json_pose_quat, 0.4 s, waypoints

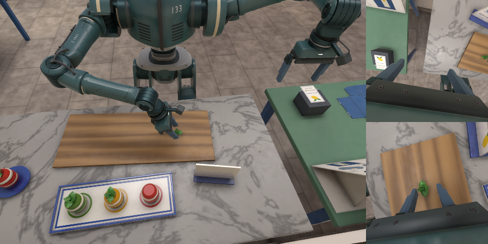R 439 40 918, 1 42 -91, 100 -1 0, 49. L 400 448 1149, 0 0 -100, 0 -100 0, 110. Base. Camera 870 27 1585, -57 6 -82, 6 100 3
{"right": {"position": [0.439, 0.040, 0.918], "rotation": [0.152, -0.695, -0.686, -0.154], "gripper": 0.049}, "left": {"position": [0.400, 0.448, 1.149], "rotation": [0.000, -1.000, 0.000, 0.000], "gripper": 0.110}, "base": [0.000, 0.000, 0.000]}

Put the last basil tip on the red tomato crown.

{"right": {"position": [0.426, 0.051, 0.900], "rotation": [0.158, -0.669, -0.711, -0.149]}, "left": {"position": [0.399, 0.449, 1.149]}}
